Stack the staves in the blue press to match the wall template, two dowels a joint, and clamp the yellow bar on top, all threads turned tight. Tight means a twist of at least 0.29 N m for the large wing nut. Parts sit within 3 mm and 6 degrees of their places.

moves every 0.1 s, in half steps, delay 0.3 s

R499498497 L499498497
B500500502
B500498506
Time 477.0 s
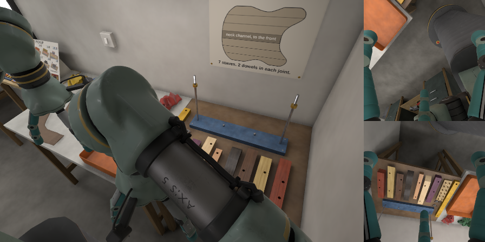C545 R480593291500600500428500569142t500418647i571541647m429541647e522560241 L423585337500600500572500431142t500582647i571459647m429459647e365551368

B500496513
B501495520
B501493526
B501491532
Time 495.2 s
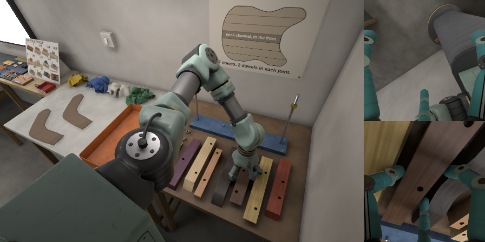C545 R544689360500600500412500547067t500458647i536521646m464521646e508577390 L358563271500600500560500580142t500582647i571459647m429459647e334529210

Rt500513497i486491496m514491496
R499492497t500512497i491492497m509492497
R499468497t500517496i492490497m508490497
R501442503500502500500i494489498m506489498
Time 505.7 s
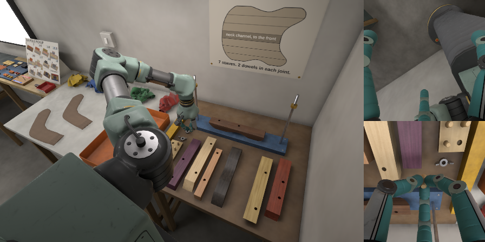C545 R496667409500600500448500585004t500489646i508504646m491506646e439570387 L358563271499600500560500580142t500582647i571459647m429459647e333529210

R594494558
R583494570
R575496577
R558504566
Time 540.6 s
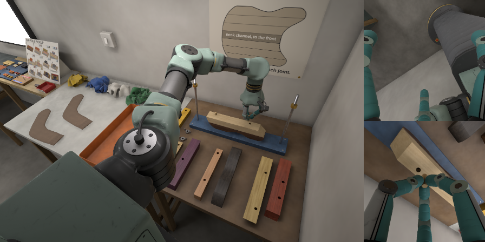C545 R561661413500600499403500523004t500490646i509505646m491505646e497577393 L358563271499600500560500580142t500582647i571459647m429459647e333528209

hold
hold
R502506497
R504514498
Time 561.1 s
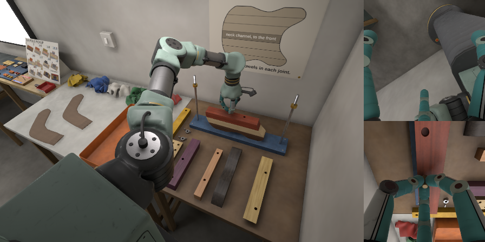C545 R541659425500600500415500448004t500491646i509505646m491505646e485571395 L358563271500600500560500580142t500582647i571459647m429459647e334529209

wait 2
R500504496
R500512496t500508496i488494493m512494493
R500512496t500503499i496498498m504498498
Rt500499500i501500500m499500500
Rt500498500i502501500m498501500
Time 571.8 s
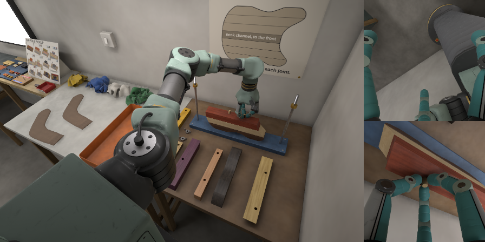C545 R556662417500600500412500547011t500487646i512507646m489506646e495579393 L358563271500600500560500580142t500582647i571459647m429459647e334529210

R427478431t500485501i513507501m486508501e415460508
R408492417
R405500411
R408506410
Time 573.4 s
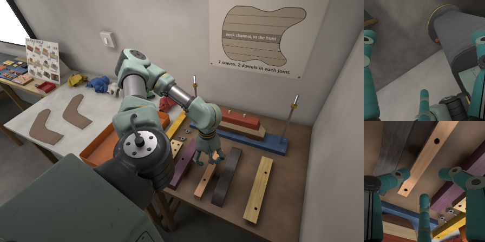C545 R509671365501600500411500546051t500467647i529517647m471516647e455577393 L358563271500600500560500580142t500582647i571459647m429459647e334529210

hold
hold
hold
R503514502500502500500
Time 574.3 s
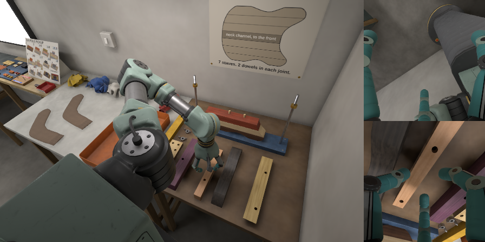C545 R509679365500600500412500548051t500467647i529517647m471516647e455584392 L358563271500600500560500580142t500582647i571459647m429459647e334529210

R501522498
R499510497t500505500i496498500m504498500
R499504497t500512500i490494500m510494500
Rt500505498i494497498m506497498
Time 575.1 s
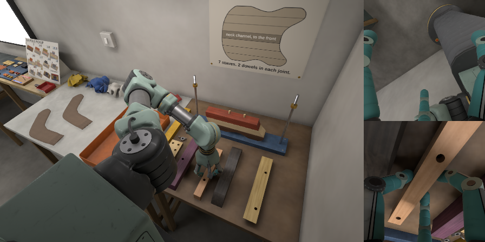C545 R509689365500600500413500549038t500472647i522514646m478514646e457593391 L358563271500600500560500580142t500582647i571459647m429459647e334529210

R501470498t500516494i496491497m504491497
R503444499i497491498m503491498
R509416508500506500500t500514495i492492496m508492496
R520400522500514500500e505402510
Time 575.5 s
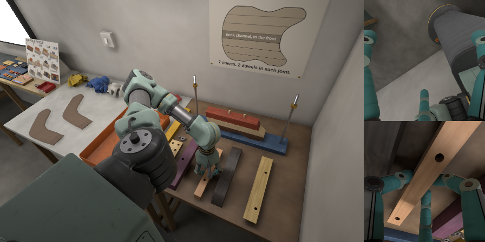C545 R509689365500600500413500549028t500472646i515512644m485512644e457593391 L358563271500600500560500580142t500582647i571459647m429459647e334529210

R531398538500522500500
R539404550500530500500
R545414561500536500500
R545422563500540500500
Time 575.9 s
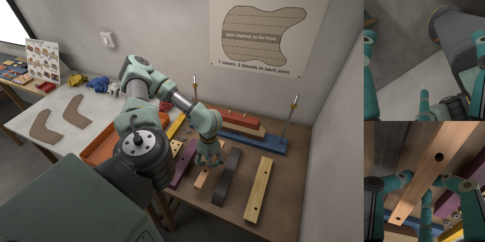C545 R511674368500600500415500553026t500472646i513512643m487512644e457581393 L358563271500600500560500580142t500582647i571459647m429459647e334529210

R542438561500542500500i496492497m504492497
R538454556500542500500
R533470553500542500500
R531480549500542500500
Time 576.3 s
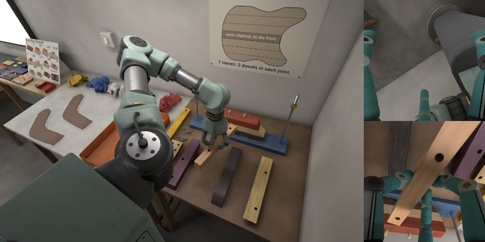C545 R519658380500600500430500571026t500472646i513512643m488512643e460566393 L358563271499600500560500580142t500582647i571459647m429459647e334529210

R529486548500542500500
R529488548500542500500i496491496m503491496
R529490548502542501500
R529490548503542499500
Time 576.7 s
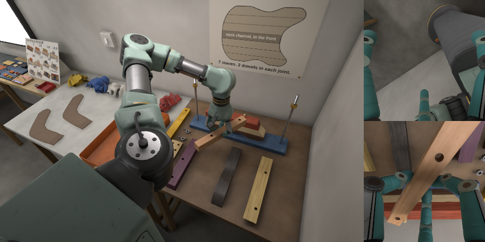C545 R525653390500600500452500588026t500472646i513512643m488512643e462565393 L358563271500600500560500580142t500582647i571459647m429459647e334529210

R529490548501542498500i495493497m505493497
R527488547501540498500
R527488547500542500500
R527488547502542501500
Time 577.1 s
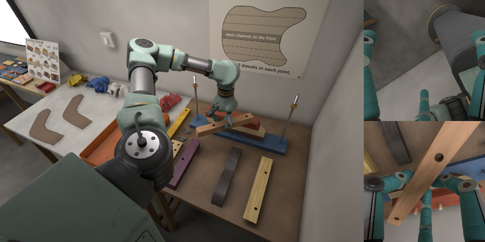C545 R530652400500600500477500597025t500472647i512512643m487512643e465569394 L358563271500600500560500580142t500582647i571459647m429459647e334529210

R529488548502542501500e531516503
R530488547500542500500e531518503
R529490548500542500500e532520501
R527490547501542498500
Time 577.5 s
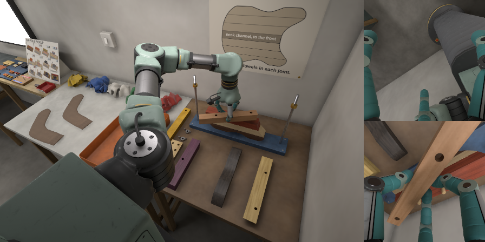C545 R536651410500600500505500600025t500472647i512512643m488512643e469573395 L358563271500600500560500580142t500582647i571459647m429459647e334529210

R528490546503540499500
R525490544503536499500
R520504532502528501500
R512518519500518500500
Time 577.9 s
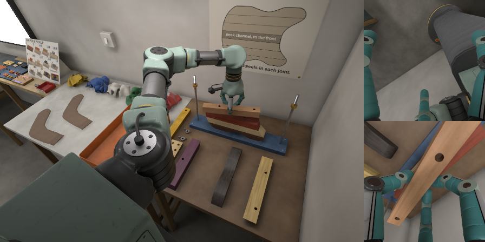C545 R541650419500600499531501595025t500472647i512512643m488512643e476577395 L358563271500600500560500580142t500582647i571459647m429459647e334529209

R506518506
R502506501
hold
hold
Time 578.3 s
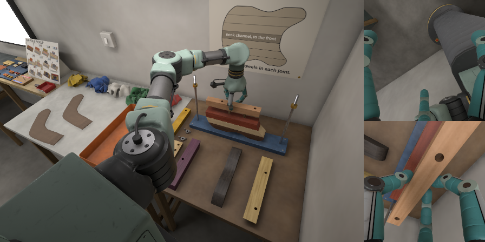C545 R544652425500600500547501588025t500472647i512512643m488512643e482581395 L358563271500600500560500580142t500582647i571459647m429459647e334529209

hold
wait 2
R501502494
R501506491
R501514491
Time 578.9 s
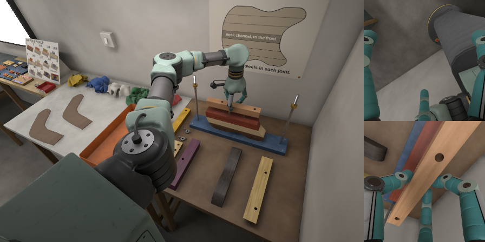C545 R544652426500600500547500588025t500472647i512512643m488512643e482582395 L358563271500600500560500580142t500582647i571459647m429459647e334529209

R499516494
R500512496
hold
hold
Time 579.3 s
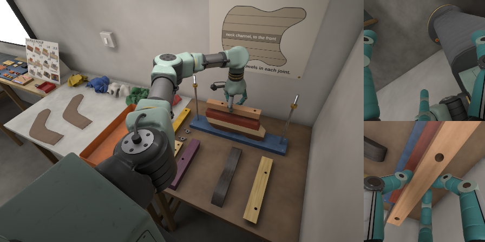C545 R544655425500600500547500588025t500472647i512512643m488512643e482583395 L358563271499600500560500580142t500582647i571459647m429459647e334529209

hold
hold
hold
R499494497
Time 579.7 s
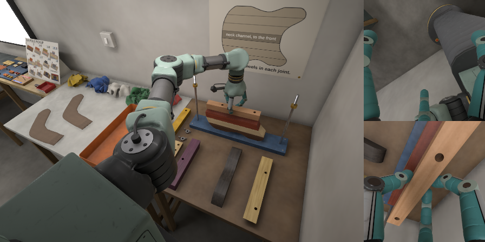C545 R544656425500600500547500588025t500472647i512512643m488512643e483585395 L358563271500600500560500580142t500582647i571459647m429459647e334529209

hold
hold
R499494497
hold
hold
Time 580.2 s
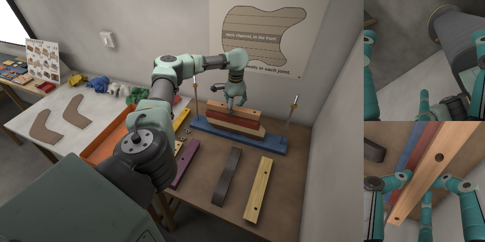C545 R544656425500600500547500588025t500472647i512512643m488512643e482584395 L358563271500600500560500580142t500582647i571459647m429459647e334529209

hold
R500506496
R499518494t500511496i496494497m504494497
R499516494t500504499i499498499m501498499
Rt500499500i501500500m499500500
R500498496t500498500i502501500m498501500
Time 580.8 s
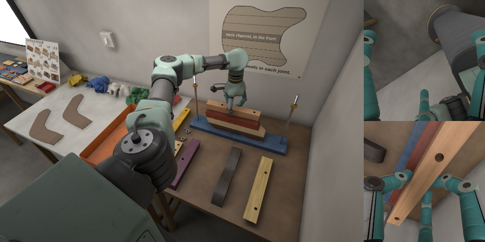C545 R544657425500600500547500588025t500472647i512512643m488512643e482585395 L358563271500600500560500580142t500582647i571459647m429459647e334529209

Rt500497500i503501500m497501500
hold
Rt500499500
Rt500501500i502499500m498499500
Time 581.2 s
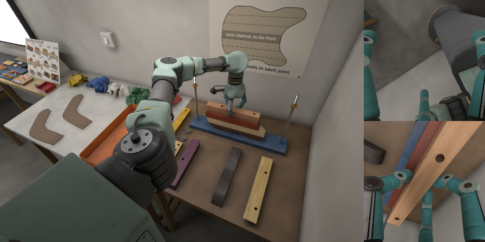C545 R544659424500600500547500588029t500470647i513514643m487514643e482586395 L358563271500600500560500580142t500582647i571459647m429459647e334529209

R500492496t500498500i507501501m493502501
R499468497t500494500i516504503m485504503
R496442495i519505503m483505503
R481428486502494501500i515504502m490503502
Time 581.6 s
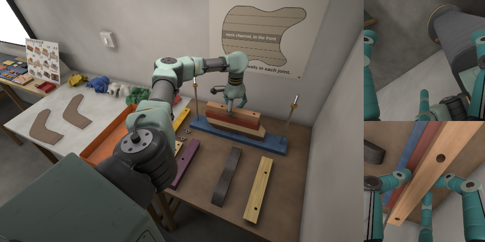C545 R544659424500600500547500588033t500469647i515515643m484514643e482586394 L358563271500600500560500580142t500582647i571459647m429459647e334529209

R459436472502484501500t500505500i499497501m502497501
R433470456500474500500t500512500i491494501m509494501
R412508445500466500500t500512500i490495500m510494500e404480495
R401532439500462500500t500513500i489494500m511493500e396490490
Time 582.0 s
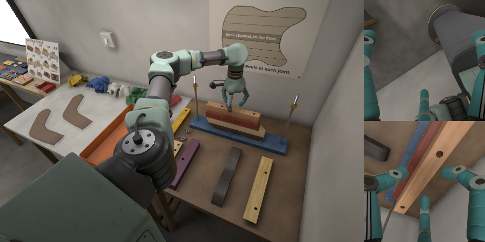C545 R542649423500600500545500589058t500464647i534519646m469519646e480581395 L358563271499600500560500580142t500582647i571459647m429459647e334529209

R400536438500460500500t500505500i490495500m505497500
R402536437498462499500t500505500i495497500m505497500
R401536439497466501500t500501499i497499499m501499499
R398536441497472501500t500505498i495497497m506496497
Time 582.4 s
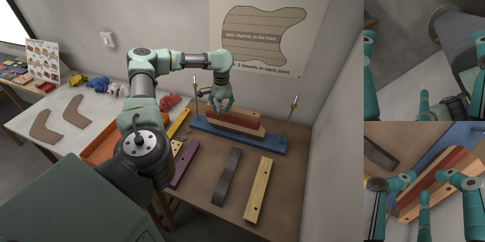C545 R526651413500600501524499597030t500479647i522512647m480511647e463576394 L358563271500600500560500580142t500582647i571459647m429459647e334529209

R394534446499478502500t500501500i498499500m502499500
R392534450500486500500t500504499i495497498m505497498e400516452
R393532453500490500500t500507497i490495496m509495496
R391532456t500499501i501500501m499501501
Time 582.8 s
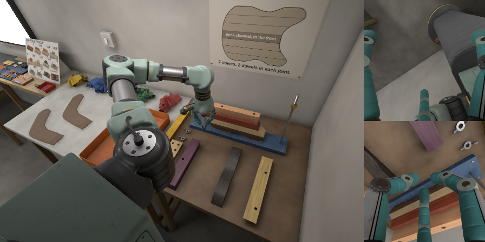C545 R507658403500600500503500600019t500483646i516509645m485509645e445577389 L358563271499600500560500580142t500582647i571459647m429459647e334529210

R393532457
R390534458
R391532459
R395532461i501501500e418524409
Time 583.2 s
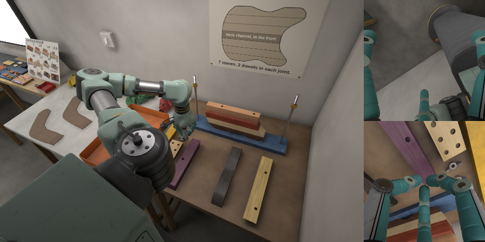C545 R486665394500600500497500600011t500485645i512507645m489507645e426581379 L358563271500600500560500580142t500582647i571459647m429459647e334529210

R406534465e432520416
R435540476
R466542486
R490530494
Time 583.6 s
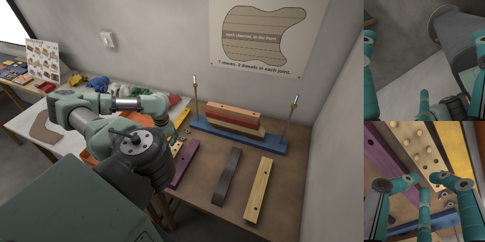C545 R466671387500600500497500600019t500482647i516509646m485509647e408586363 L358563271500600500560500580142t500582647i571459647m429459647e334529210

R498514499
hold
hold
hold
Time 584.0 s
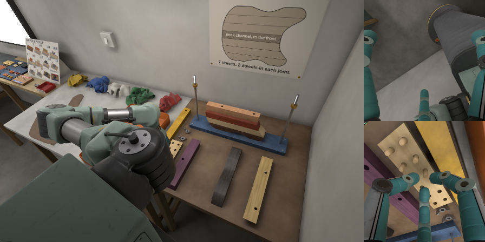C545 R459678384500600500497500600019t500482647i516509646m485509647e402592354 L358563270500600500560500580142t500582647i571459647m429459647e334529210

hold
hold
R504498500
hold
R503498502
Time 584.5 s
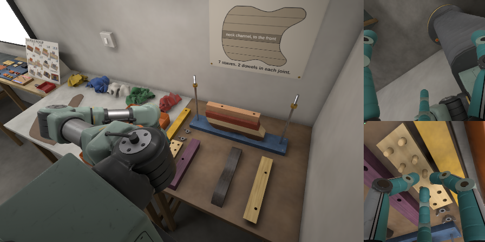C545 R459679384500600500497500600019t500482647i516509646m485509647e402592354 L358563271500600500560500580142t500582647i571459647m429459647e334529210

hold
hold
hold
R503512499
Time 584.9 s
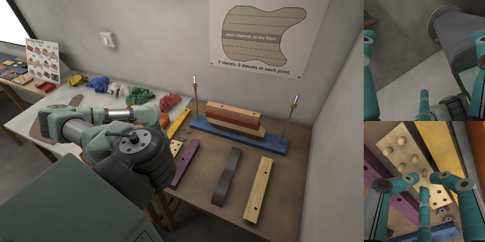C545 R459679384500600500497500600019t500482647i516509646m485509647e403592354 L358563271500600500560500580142t500582647i571459647m429459647e334529210

R503526499
R503534499
R501530498
R501518498
R501508498t500505500i497498500m503498500
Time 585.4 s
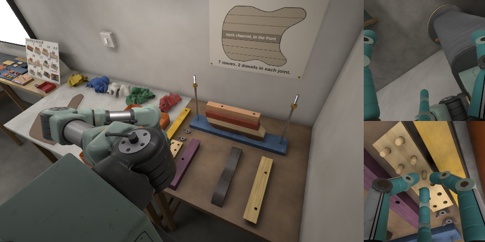C545 R459682385500600500497500600019t500482647i516509646m485509647e403594354 L358563271500600500560500580142t500582647i571459647m429459647e334529210

R503502499i496498500m504497500
Rt500506500i496498500m504497500
R503500499t500504500i496498500m505497500
Rt500503500i496498500
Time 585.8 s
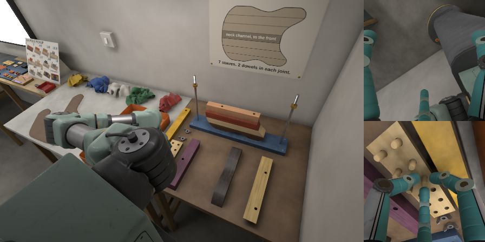C545 R459685385500600500497500600016t500485647i515508646m486508647e404598353 L358563271500600500560500580142t500582647i571459647m429459647e334529210

Rt500506500i496498500m505497500
Rt500504498i496498498m505498497
Rt500508495i490494493m511494493
Rt500512492i484491489m517491488
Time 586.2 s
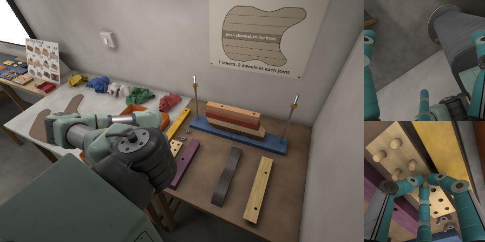C545 R459686385500600500497500600007t500489647i511506647m490506647e404599353 L358563271500600500560500580142t500582647i571459647m429459647e334529210

R501484498i484491489
R501460498
R507430500e495436516
R518408502
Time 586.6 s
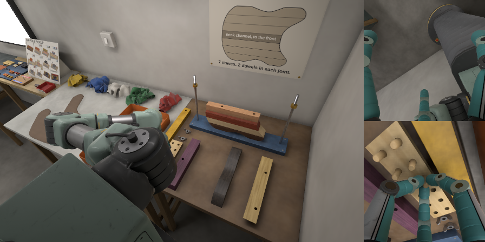C545 R459686385500600500497500600004t500492646i510506646m491505646e404599353 L358563271500600500560500580142t500582647i571459647m429459647e334529210

R541408509
R574430518
R600456524
R612470527
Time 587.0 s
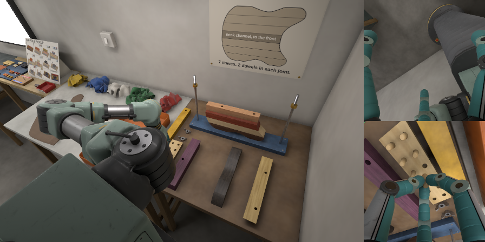C545 R461673385500600500497500600004t500492646i510505646m491505646e403589356 L357563271500600500560500580142t500582647i571459647m429459647e334529210

R615474531e588480583
R613474530
R613474530
R609470532
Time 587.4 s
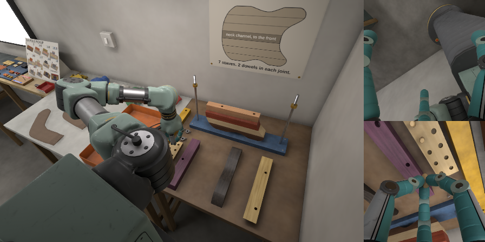C545 R479664390500600500497500600004t500492646i510505646m491505646e414581370 L358563271500600500560500580142t500582647i571459647m429459647e334529210

R607468540
R602466549i484493490
R595462559e585480534
R585460567
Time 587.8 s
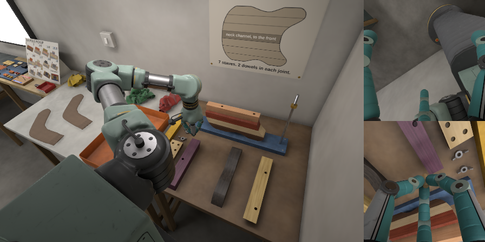C545 R500659396499600500497500600004t500492646i510505646m491505646e433577384 L358563271500600500560500580142t500582647i571459647m429459647e334529210

R579456575
R571458579
R567454582
R562454583
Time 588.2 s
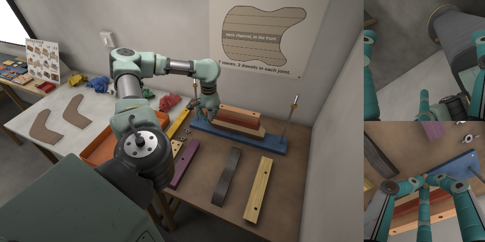C545 R517653408500600500497500600004t500492646i510506646m491505646e451573391 L358563271499600500560500580142t500582647i571459647m429459647e334529210

R551468569
R536494548
R520508524
R506508509
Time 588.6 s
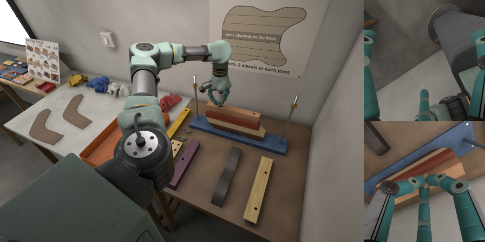C545 R529645424500600499497501600004t500492646i510506646m491505646e466572394 L358563271500600500560500580142t500582647i571459647m429459647e334529210

hold
hold
hold
hold
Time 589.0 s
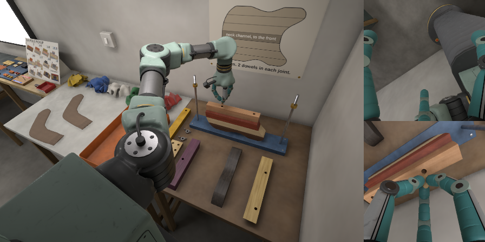C545 R533646430500600500497500600004t500492646i510506646m491505646e473575395 L358563271499600500560500580142t500582647i571459647m429459647e334529209

Rt500510495m517492489
hold
hold
R500496496
hold
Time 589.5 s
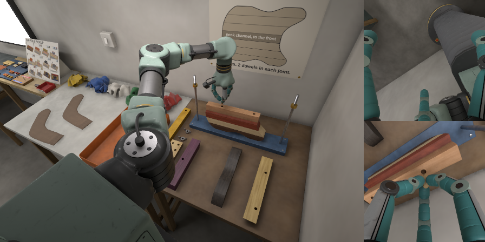C545 R533646429500600500497500600004t500492646i510506646m491505646e473575395 L358563271500600500560500580142t500582647i571459647m429459647e334529209

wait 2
R500506496
R501516494
R501522494
R501520494
R500512496
